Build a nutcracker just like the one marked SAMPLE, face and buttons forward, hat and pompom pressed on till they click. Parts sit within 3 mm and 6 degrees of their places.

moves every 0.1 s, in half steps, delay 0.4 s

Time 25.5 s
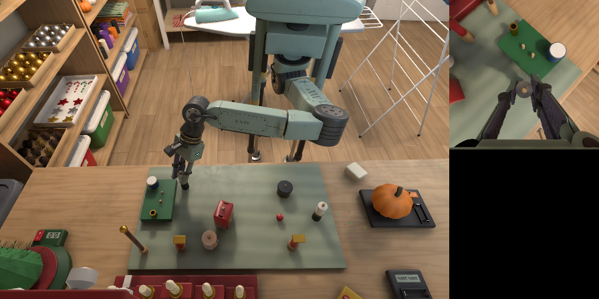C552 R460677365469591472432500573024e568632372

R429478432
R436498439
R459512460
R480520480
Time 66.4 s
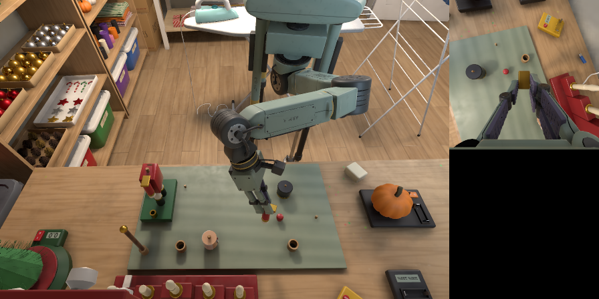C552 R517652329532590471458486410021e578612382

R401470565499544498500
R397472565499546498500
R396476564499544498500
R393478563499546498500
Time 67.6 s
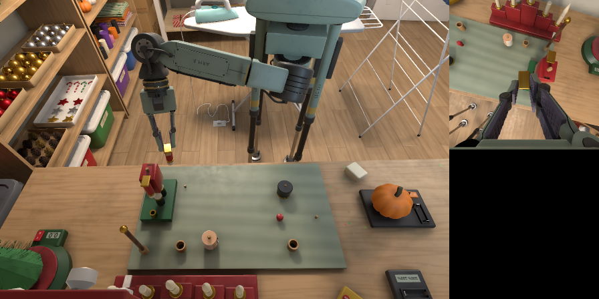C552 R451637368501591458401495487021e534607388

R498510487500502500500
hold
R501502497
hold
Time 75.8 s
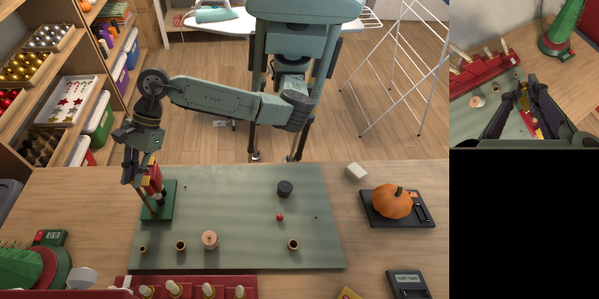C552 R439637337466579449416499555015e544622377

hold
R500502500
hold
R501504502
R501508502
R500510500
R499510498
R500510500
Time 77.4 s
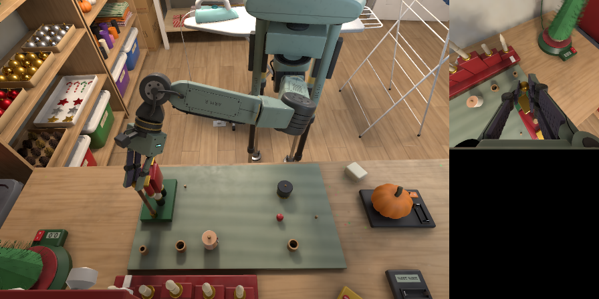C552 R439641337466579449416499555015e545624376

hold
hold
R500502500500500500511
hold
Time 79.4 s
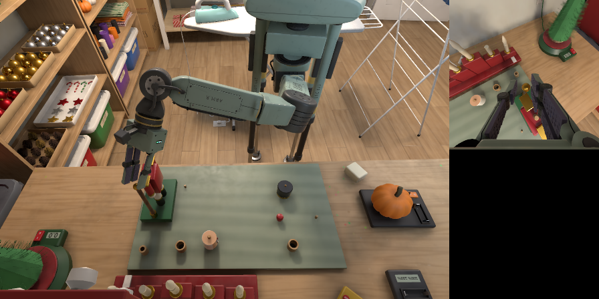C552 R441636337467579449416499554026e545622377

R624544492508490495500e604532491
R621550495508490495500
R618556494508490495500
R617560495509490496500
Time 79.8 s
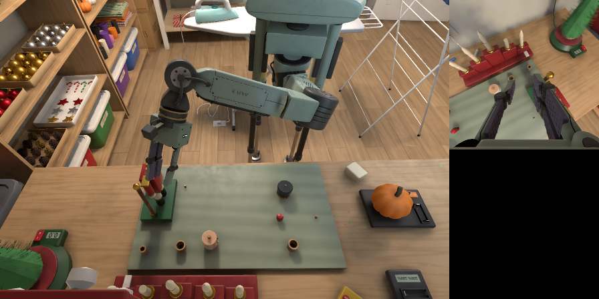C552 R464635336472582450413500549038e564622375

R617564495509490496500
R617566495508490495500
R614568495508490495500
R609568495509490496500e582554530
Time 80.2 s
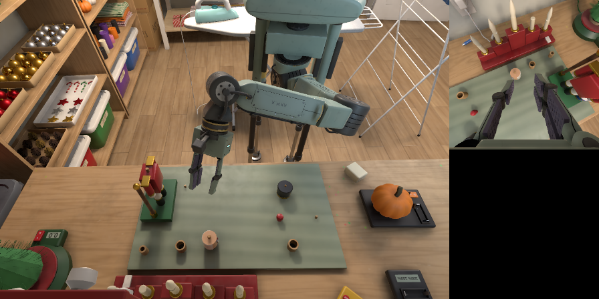C552 R486645335477585452410500543038e580627376

R609570495509490496500
R604572494509490496500
R598572496508490497500
R584568497505492497500
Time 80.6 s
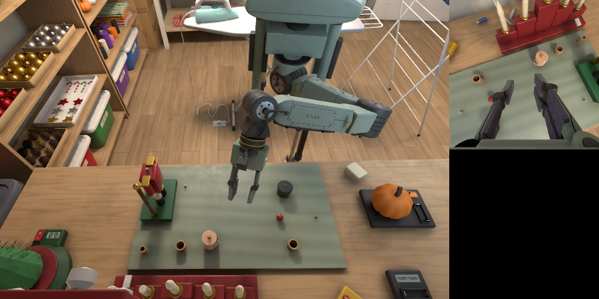C552 R511659334482588456407500537038e601636380

R554554498505496497500
R526540500
R509526499502498499500
R502514499
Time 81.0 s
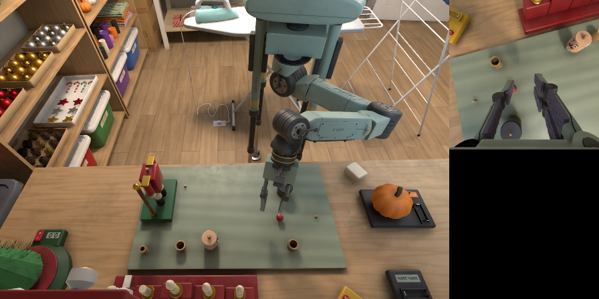C552 R532674333487590460405499530038e618648389

hold
R500502500
hold
hold
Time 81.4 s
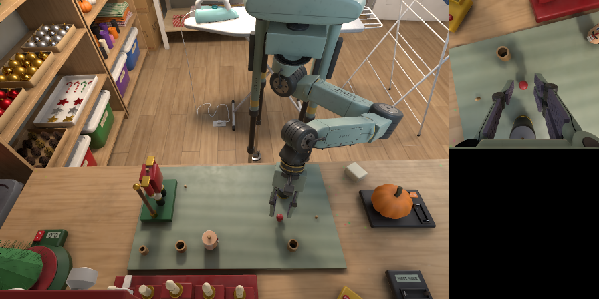C552 R538682333488591461404500528038e623653393

R501514502
R501530502
R500536500
R500532500
R500522500
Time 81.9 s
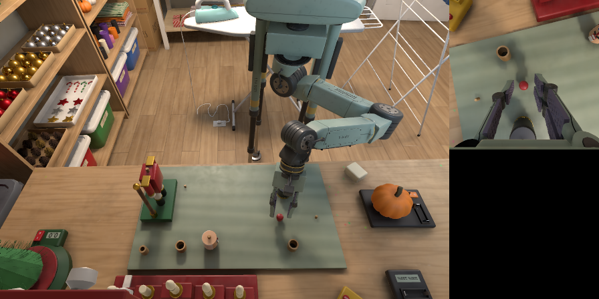C552 R538683333488591461404500528038e623654393

R500512500
hold
hold
R500500500500500500471
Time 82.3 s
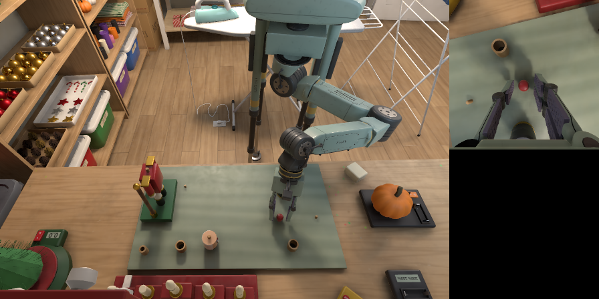C552 R538689333489591461404500528038e624657394

hold
hold
hold
hold
hold
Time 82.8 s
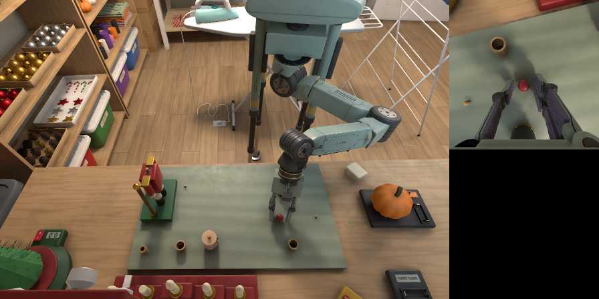C552 R538690333488591461404500528037e624658394

hold
hold
hold
hold
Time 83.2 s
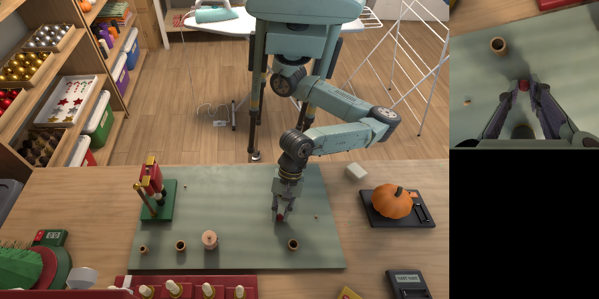C552 R538690333488591461404500528020e624658394

R500486500
R502468503
R507446517
R510432537500498500500
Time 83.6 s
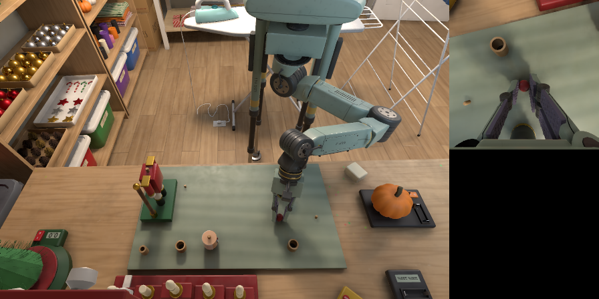C552 R538690333488591461404500528020e624658394

R520434563e519476521
R526448583500498500500e529482533
R527472585e532492538
R522492574502498499500e531484540
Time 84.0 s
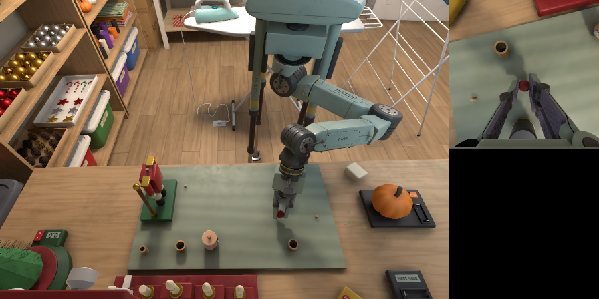C552 R539682336488591461404500528020e625652395

R514510546e525480534
R506516520e515480523
R502516506e508492512
R501510502
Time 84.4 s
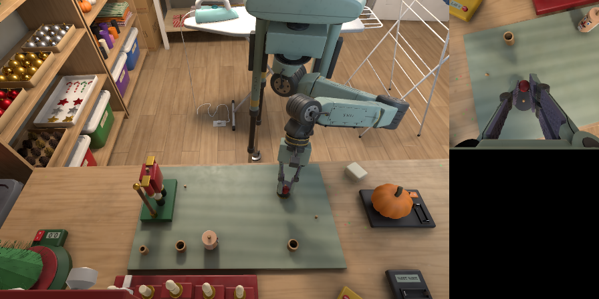C552 R543673350489591460404500527020e630650401

R500506500
hold
hold
hold
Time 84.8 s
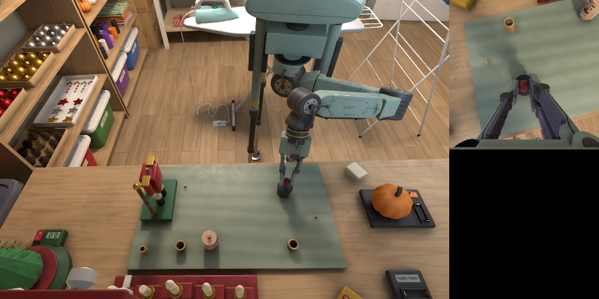C552 R545675356490591460403500526020e634647406

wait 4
R500502500
R502504499
R502508499
R500510500
R498510501
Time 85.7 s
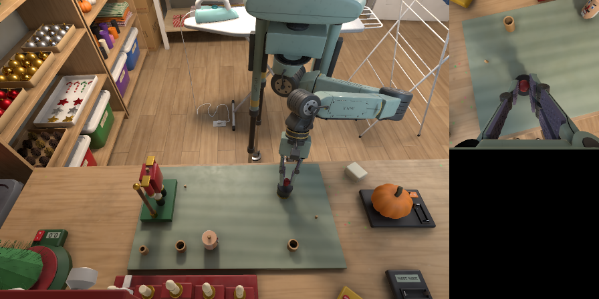C552 R545676356489591461403500526020e634647406

R500510500
R500510500
R500508500
hold
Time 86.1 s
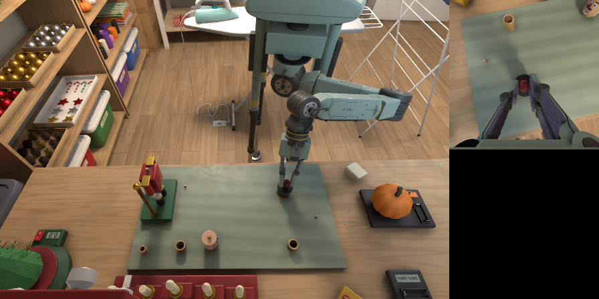C552 R545678356489591461404500526020e634648406

hold
R500506500
R499508498
R499512498
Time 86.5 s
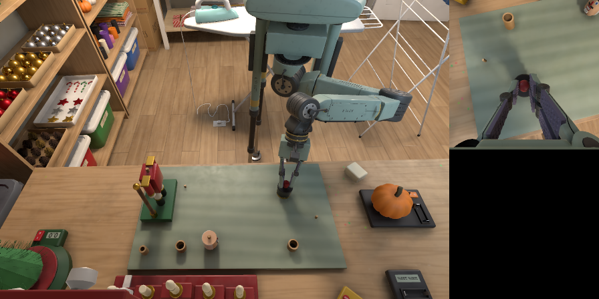C552 R545679356489591460403500526020e634649407

R499516498
R499518498
R501520497
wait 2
R499514498
R499508498
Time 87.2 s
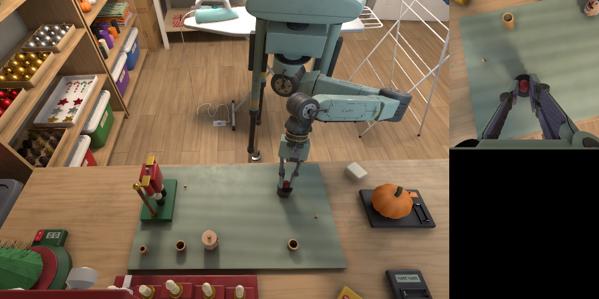C552 R545679356489591460403500526020e634649407

R500502500
R500500500
R500498500
hold
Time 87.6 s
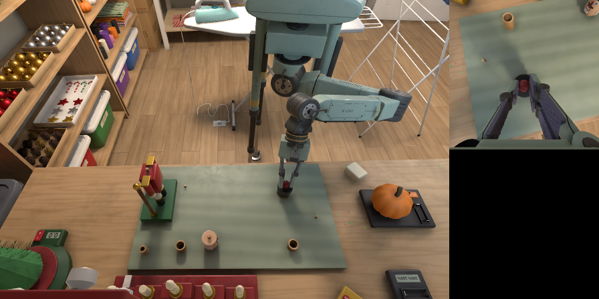C552 R545679356489591460403500526019e634649407

hold
R500500500500500500510
hold
hold
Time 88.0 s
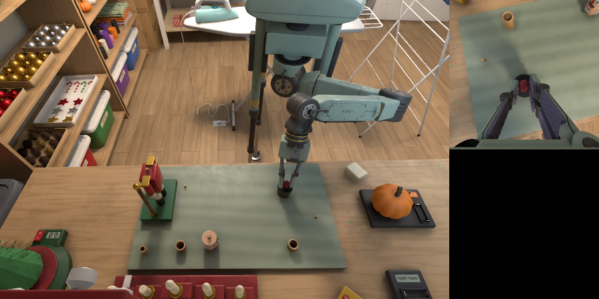C552 R545679356489591461403500526019e634649407

hold
hold
hold
R500486500
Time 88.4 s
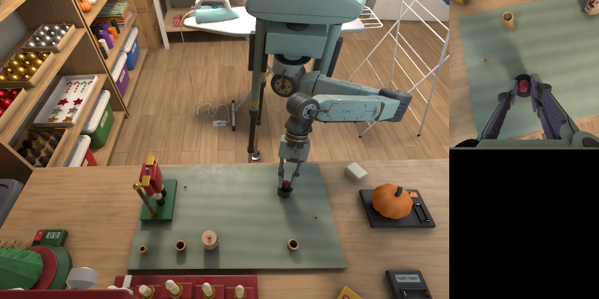C552 R545679356489591461403500526030e634649407

R500474500500498500500
R499466498503488501500
R498464497504476499536
R497466495504472499500
R498472497504474499500e481446493
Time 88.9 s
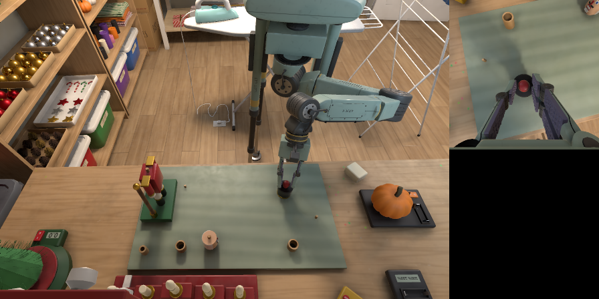C552 R545678356489591461404500526030e634648407

R499488498502484499500e492452505
R499504498e499470510
R500512500e503490508
R502510499
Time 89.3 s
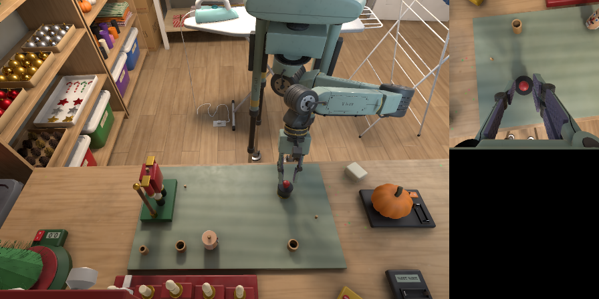C552 R545670356495592462401500512036e631640404

R500506500501500502500
hold
hold
hold
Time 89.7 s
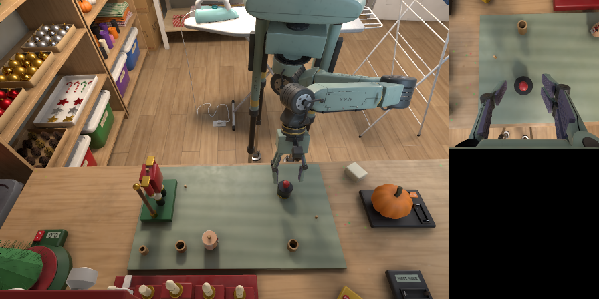C552 R545670355498593462400500505066e630633405

R500516500
R501536502
R501554502
R500562500
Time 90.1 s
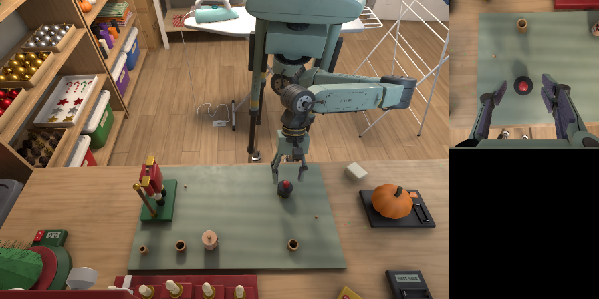C552 R545671355498593463400500505066e630634405

R500556500
R500544500
R500528500
R500516500
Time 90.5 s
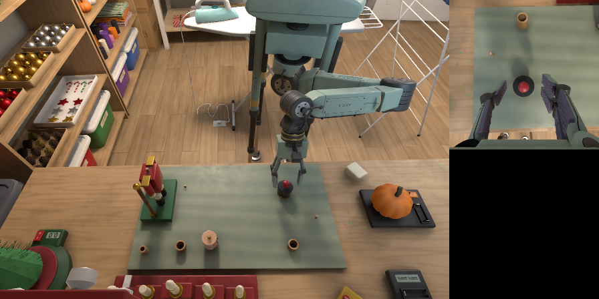C552 R545679355498593463400500505066e631638405

hold
hold
R500500500500500500470
hold
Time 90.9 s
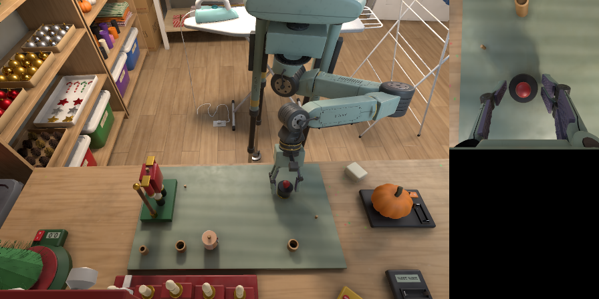C552 R545688355498593463400500505066e632642405

hold
hold
hold
hold
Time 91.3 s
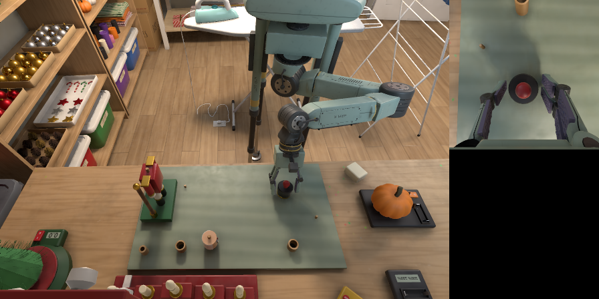C552 R545688355498593463400500505065e632642405

hold
hold
hold
hold
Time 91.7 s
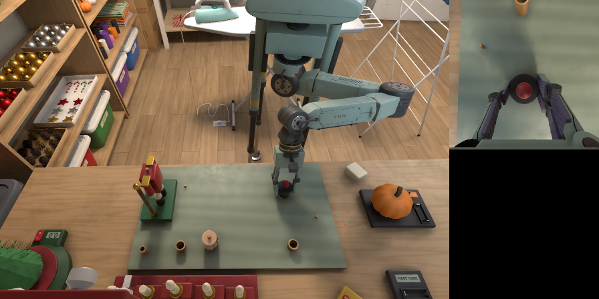C552 R545688355498593463400500505047e632642405

R499486498500498500500
R494470494500492500500
R480458480497476499500
R461452463496460498500
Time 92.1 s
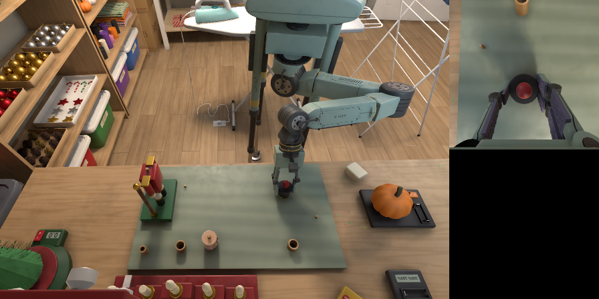C552 R545688355498593463400500505047e632642405

R444452448496446498500
R434458440494440499500
R432464440496438501500
R430468438498436501500
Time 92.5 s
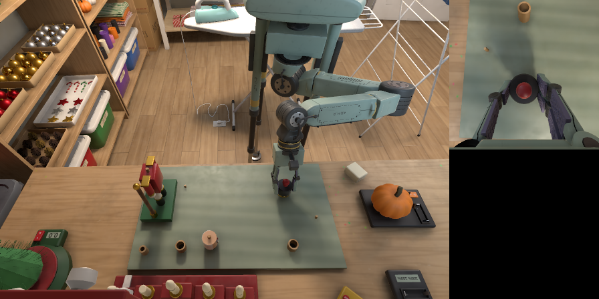C552 R542681352503592462400500493047e624634399

R428472435501434502500e373482445
R428478435501436502500
R430482438499438503500
R430484438499438503500
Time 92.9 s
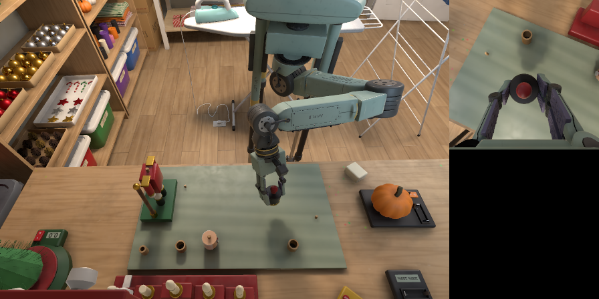C552 R530674342518592464410500456047e606624387

R433490439499440503500
R442500445498448501500
R458506461496462501500
R472508475497476499500
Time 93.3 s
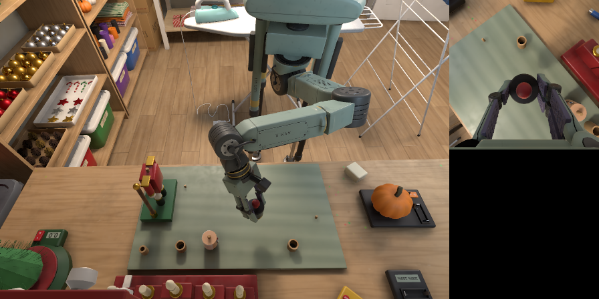C552 R513668327532593480446501416047e571622376

R487510484497486499500
R497508492
R501506497
hold
